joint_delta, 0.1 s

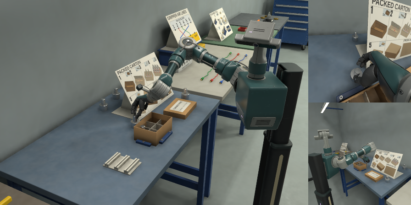R joints 113 39 -125 110 -122 81 -26, 597 -180 79, 39 15 -91, 36 -93 1, 34, tips 15 23 124, 24 72 125, 7 72 125, -10 40 66, -22 39 59. Torso joints 664. Base. Camera 522 1349 878, -1 -90 -43, -100 1 0

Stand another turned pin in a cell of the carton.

R485497494500482497514492t500506500i500493500m500493500r500500501l501500500 B500500500
